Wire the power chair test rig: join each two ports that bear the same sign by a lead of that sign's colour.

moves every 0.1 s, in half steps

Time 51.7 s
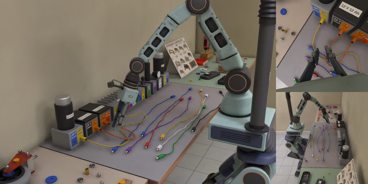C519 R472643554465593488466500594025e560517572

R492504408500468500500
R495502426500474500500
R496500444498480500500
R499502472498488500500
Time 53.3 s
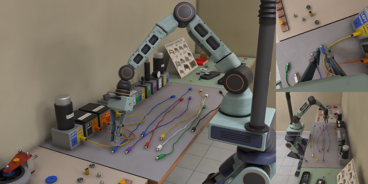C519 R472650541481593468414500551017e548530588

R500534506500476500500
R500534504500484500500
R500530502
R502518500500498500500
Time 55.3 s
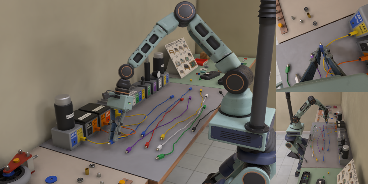C519 R470647541478593470420500560012e549528587

R478480497500538500500
R476488497500536500500
R476492495500536502500
R474494495500538502500
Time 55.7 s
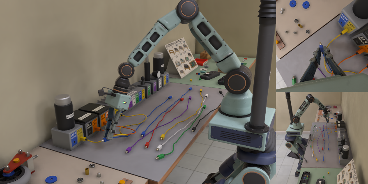C519 R465645540470593477440500580012e550524577

R474496497500538500500
R474496497500536500500
R476498495500536500500
R474496495500538500500
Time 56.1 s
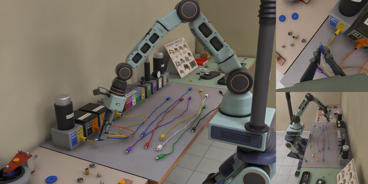C519 R459644539465593486465500593012e549523566

R474496495500538500500
R474496497500538500500
R474496497502536500500
R474498495502536500500
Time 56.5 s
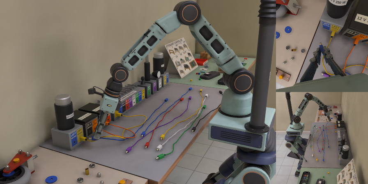C519 R453644539463593497492500600012e548524554

R476498495500538502500
R474498495500538502500
R472498497500538500500
R472504497500538500500
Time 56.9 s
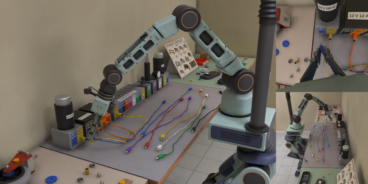C519 R447643538464593508521500598012e545527543

R470508499500536500500
R468516501500534502500
R466526505500532502500
R468534509500524500500
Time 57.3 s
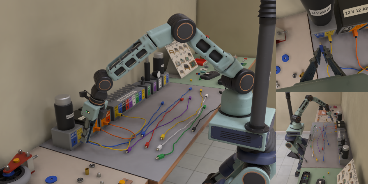C519 R440648538467593517544500590012e540535535

R474536511500516500500
R486522507
R496506502500502502500
hold
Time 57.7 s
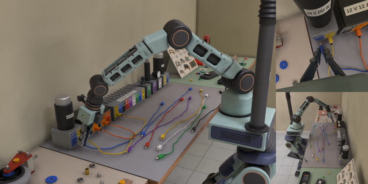C519 R438652540467593519549500587012e536541533

hold
hold
R492498506498500496500
R484498513496500492500
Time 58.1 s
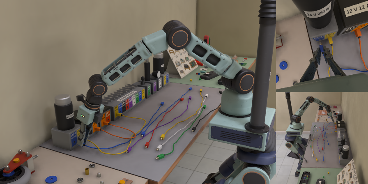C519 R437651540469593518549500587012e535541534

R483500515
R486502509
R488500506
R490500504
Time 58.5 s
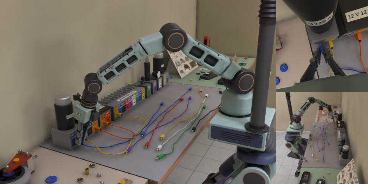C519 R434652542471594517549500587012e532544537

R490498504
R492496506
R494498504500500502500
R492500504
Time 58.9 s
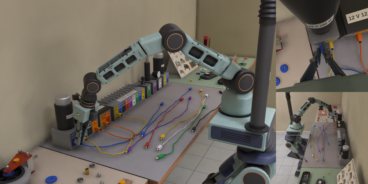C519 R433651543471594516549500587012e531545538

hold
hold
R488500506502500504500
R482500509
R480500511
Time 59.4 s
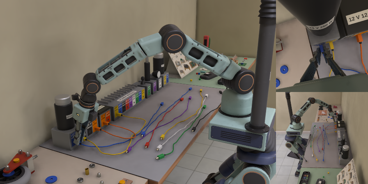C519 R432652543471594517549500587012e531546537

R482500511
R478500513502498506500
R476500513
hold
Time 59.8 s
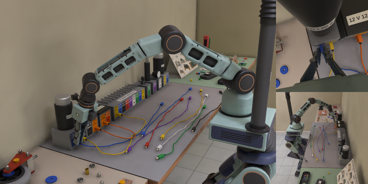C519 R432651543471594517549499587012e530546538

hold
R490500506500500504500
R502500498498500502500
R504500498
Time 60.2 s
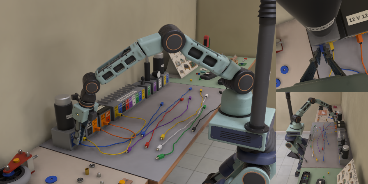C519 R432651543470594516549500587012e531545538

hold
hold
R502500500500500498514
R500500500
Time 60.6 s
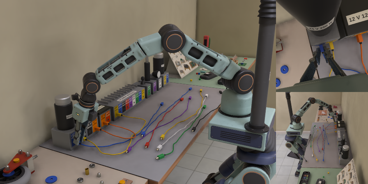C519 R433652543471594516549500587019e531545538

hold
R500496500
R510472500502508504500
R524450503504516508500
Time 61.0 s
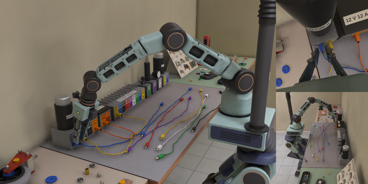C519 R434648543470594518553500585026e532544537

R545448526504526506500
R560462556502532500500
R565480576500532498500
R565494582500530500500
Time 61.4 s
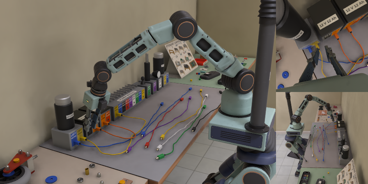C519 R446641556473593526570500571026e541533536

R567502585500530500500
R565504586500528498500
R565504586502528498500
R565502586502530498500
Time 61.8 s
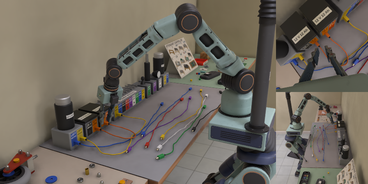C519 R461641574479593531584500555026e547527539

R565500586500530498500
R565502586500528498500
R565504586500528500500
R565502586502528500500
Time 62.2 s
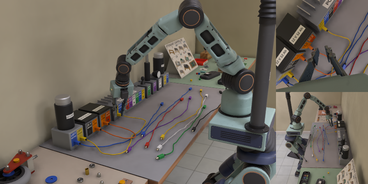C519 R475642593486593535594501535026e550523544

R563502584502528498500
R565502586500528498500
R565502588500530500500
R565502584500528500500
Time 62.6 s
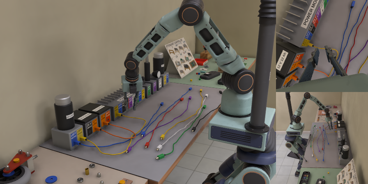C519 R489642612494593537599501514026e551521549

R565502586500528498500
R565502588500528498500
R563502586502528500500
R565502584502528500500
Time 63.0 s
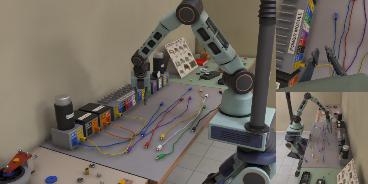C519 R503642630502593537600500493026e551521556

R565502586500530500500
R565502588500530500500
R565502586500528500500
R563500584502526498500
